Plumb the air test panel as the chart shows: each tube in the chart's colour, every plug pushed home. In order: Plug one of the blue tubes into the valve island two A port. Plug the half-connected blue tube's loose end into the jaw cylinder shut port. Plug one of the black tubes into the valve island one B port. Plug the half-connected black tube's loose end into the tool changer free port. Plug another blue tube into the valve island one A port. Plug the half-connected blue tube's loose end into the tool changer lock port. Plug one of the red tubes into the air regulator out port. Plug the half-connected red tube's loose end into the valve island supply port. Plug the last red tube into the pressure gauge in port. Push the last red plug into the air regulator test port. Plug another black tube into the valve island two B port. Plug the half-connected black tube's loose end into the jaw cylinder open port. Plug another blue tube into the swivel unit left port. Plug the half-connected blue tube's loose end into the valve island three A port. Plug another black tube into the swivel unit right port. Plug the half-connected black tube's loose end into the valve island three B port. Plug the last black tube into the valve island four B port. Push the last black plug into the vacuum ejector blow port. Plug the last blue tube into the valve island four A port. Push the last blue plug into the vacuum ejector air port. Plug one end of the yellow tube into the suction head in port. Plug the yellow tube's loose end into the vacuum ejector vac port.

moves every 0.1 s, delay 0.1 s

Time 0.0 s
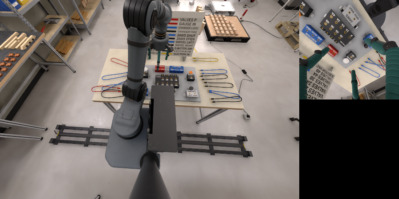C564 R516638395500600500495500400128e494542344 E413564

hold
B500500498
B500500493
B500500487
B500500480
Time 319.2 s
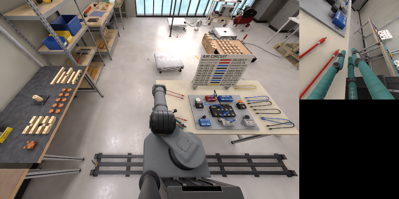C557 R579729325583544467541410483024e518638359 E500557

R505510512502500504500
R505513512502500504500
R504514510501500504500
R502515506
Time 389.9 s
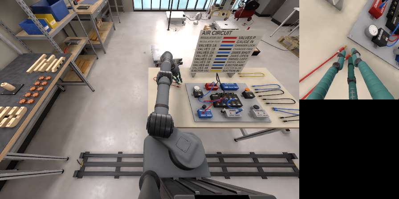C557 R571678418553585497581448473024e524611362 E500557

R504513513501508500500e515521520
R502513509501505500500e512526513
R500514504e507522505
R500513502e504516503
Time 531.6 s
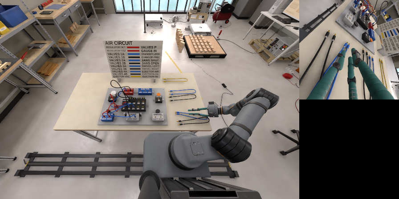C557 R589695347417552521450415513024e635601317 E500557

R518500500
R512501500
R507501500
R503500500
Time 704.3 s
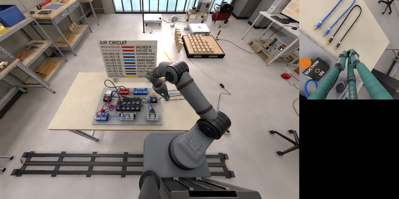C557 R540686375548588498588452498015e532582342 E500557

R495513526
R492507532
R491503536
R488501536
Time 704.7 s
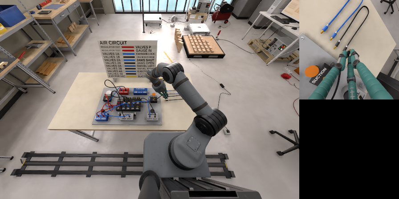C557 R538693386547588497588453498015e530590350 E500557

R485500534
R479499531
R475498527e480516513
R471496524501500500500e477518512
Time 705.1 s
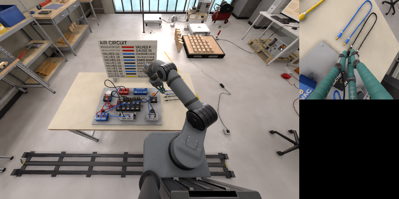C557 R530692402547588497588453498015e521598361 E500557

R469495521501500502500
R467495518501502505500
R467496515502504507500
R467494512503505511500
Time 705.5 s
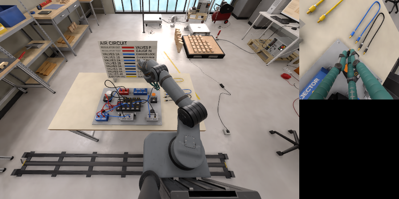C557 R518691410544590497590456496015e514603365 E500557

R467494509503507514500
R468494509503508516500
R467494509503509517500e508499502
R467494508503509517500e510500501
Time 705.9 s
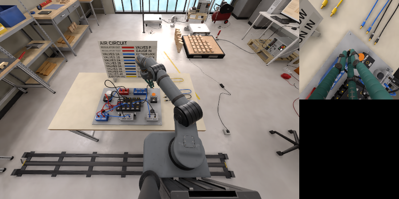C557 R503689414526596497595474486015e512603367 E500557

R468494507503508516500e509503501
R471495506502507514500e507502500
R475496505502506513500e508502500
R482497505502505509500
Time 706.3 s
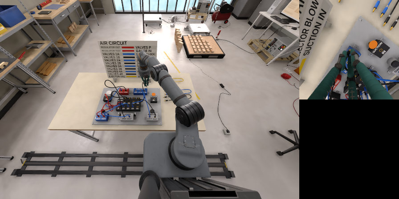C557 R490686417504600498596496474015e515604367 E500557

R490498503501503506500
R495500501
R498500500
hold
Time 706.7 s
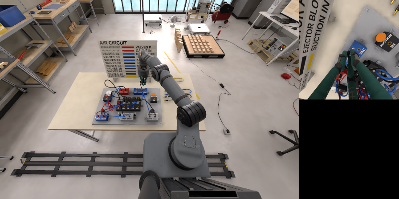C557 R484685418494600500595506469015e517604366 E500557

hold
hold
hold
hold
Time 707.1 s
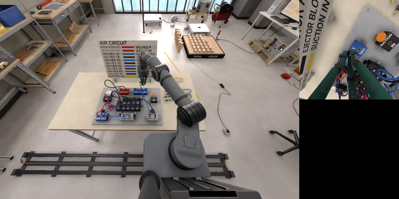C557 R484685418494600500595506469015e517604366 E500557

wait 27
R496499499500499502500
R491498497500498503500
R484496494501496505500
R477495492502493507500
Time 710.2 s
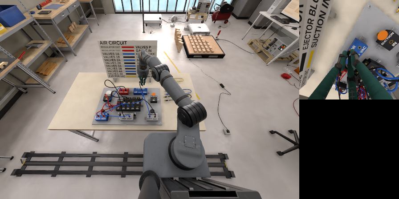C557 R482685417491600500595509471015e517604366 E500557

R471493489502491509500
R468492487502490510500
R472492482502491510500
R479493477502492509500
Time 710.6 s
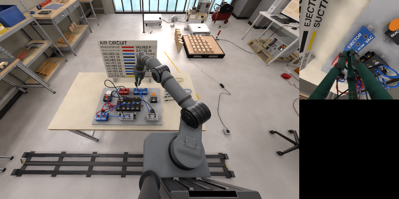C557 R468681410477597502596523487015e518602361 E500557

R488492471501493509500
R495491465500493508500e521496476
R499491463500493507500
R501493461500494506500
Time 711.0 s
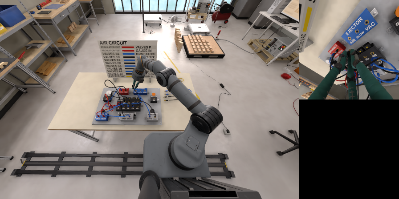C557 R464678398467594501594533496015e524600353 E500557

R501497463500495505500
R501501467500496504500
R501508473500497502500
R500514478499498501500e504507485
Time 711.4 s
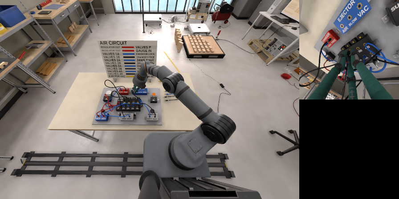C557 R465678384460592500592540503015e531598341 E500557

R500516483e502511489
R500515487
R500511491
R500508494
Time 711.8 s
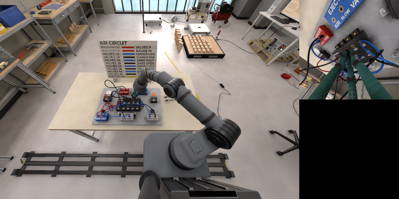C557 R465684377460591499591540504015e532601335 E500557

hold
hold
hold
hold
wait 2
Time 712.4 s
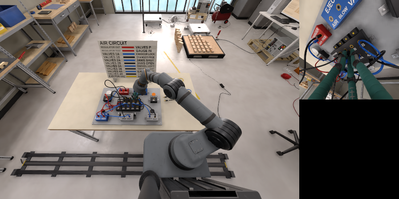C557 R465685376460591499591540504015e532602334 E500557

R501503500
R501506500
R501509500
R500510500
R499510500
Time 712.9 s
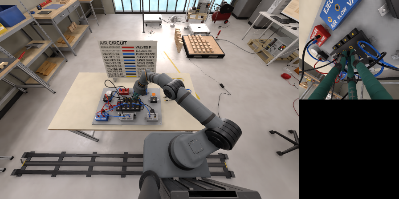C557 R465688376460592499591540504015e532603334 E500557

R499508499
R499507499
R499505499
R499504500
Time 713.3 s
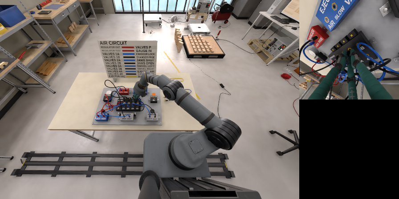C557 R465692376459591499591541504015e532606334 E500557

R500504500500500500500
hold
hold
hold
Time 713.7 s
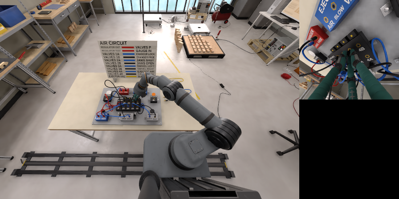C557 R465692376459591499591541504015e532607334 E500557

hold
R500503500
R501504500
R501506499
R501509499
R502511499
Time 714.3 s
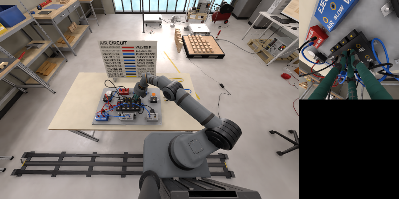C557 R465694376459591499591541504015e532607334 E500557

R502511498
R503514497
R503516497
R503514497
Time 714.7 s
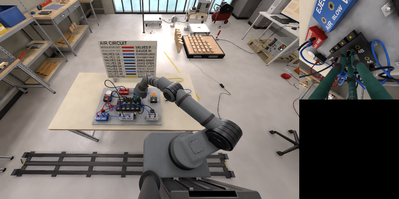C557 R465695376457590500590543504015e532609334 E500557

R503514496
hold
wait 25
R503513497
R502508498
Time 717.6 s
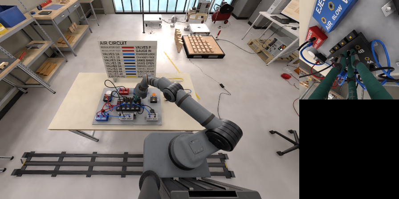C557 R465695376457590501590543504015e533609334 E500557

R501502500499500497510
R501501500499500498509
hold
R500499500
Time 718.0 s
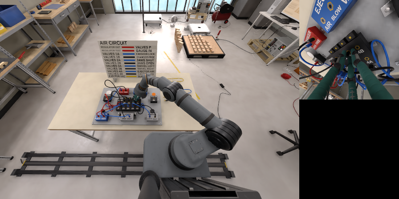C557 R465696375459591499591541504023e532608334 E500557

hold
R501498500
R503496500
R505491501
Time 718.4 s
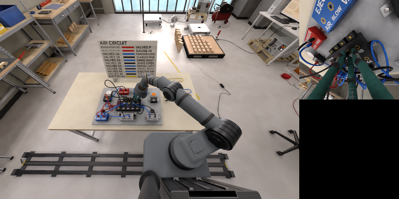C557 R465695375459591499591541504024e532608334 E500557

R508487502
R511481503
R513477504499502499500
R511474502499505497500
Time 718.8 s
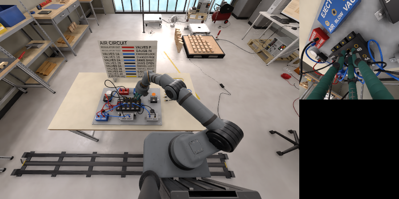C557 R470686377459591500591541503024e536601333 E500557

R508474498499508495500
R504474494498511494500e497479490
R501474491498514493500e494481487
R499475489497516492500
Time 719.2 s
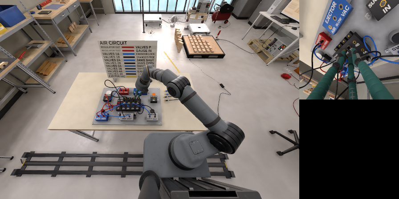C557 R472675375467594504593533487024e535592329 E500557

R498475489497517491500
R498476489497517491500
R498475489498516491500
R498474490498515492500
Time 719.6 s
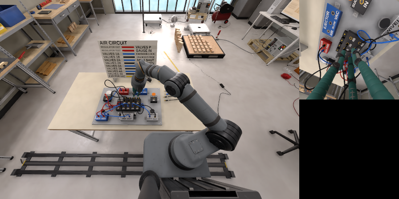C557 R472665371478597507591523465024e531585326 E500557

R498471491498514493500
R499468493498510494500
R499464495498507496500e491485504
R499460498
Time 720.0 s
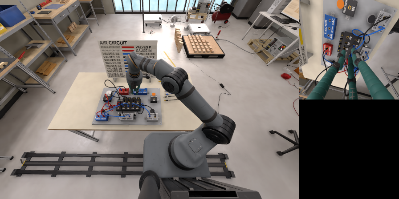C557 R472651367489599508585514449024e527577325 E500557

R499458499500501499500
R500456500
R500456500
R499457500
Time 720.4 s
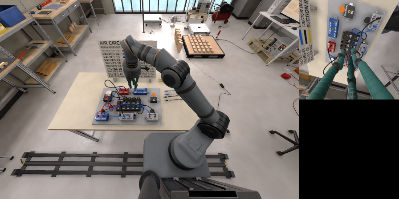C557 R471633367489599508584513447024e526569326 E500557

R499457500e494484506
R499461500
R499468500
R499477500
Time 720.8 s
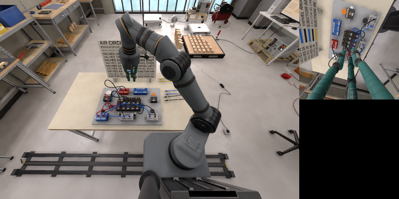C557 R471613367489599507584513447024e524559328 E500557

R500486500
R500494500
hold
R500500500
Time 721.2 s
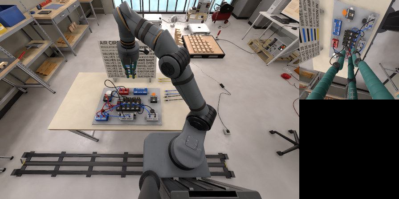C557 R471609367490599507584513447024e523558328 E500557

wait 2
R500505500e499506501
R500512500e499514501
R500520500e500518500
R500526500e501521499
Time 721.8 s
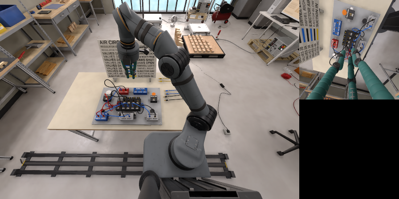C557 R471610367490599507584513447024e523559329 E500557

R500526500e500523500
R500522500e500522500
R500521500e500522500
R500521500e499522501
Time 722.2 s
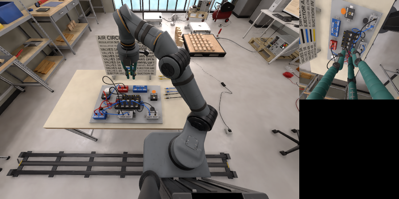C557 R471611367490599507584512447024e523558328 E500557

R500518500e498519500
R500510500e498514501
hold
hold
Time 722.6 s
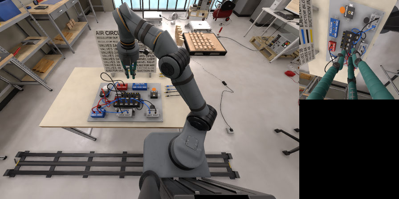C557 R471610367490599507584512447024e523558328 E500557

hold
hold
R500501500
R501501500499501500500
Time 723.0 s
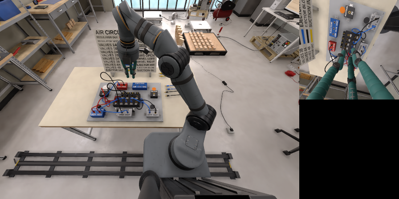C557 R471609367490599507584513447024e522558329 E500557

R503501501498502500500
R506502502496505501500
R510503504494508501500
R514504506492511502500
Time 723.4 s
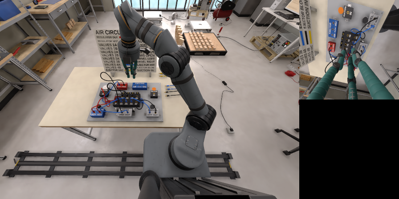C557 R473610367489599504581511442024e524558331 E500557

R516505506490513502500
R518506506489514502500
R518506506489514503500
R519505507489514503500
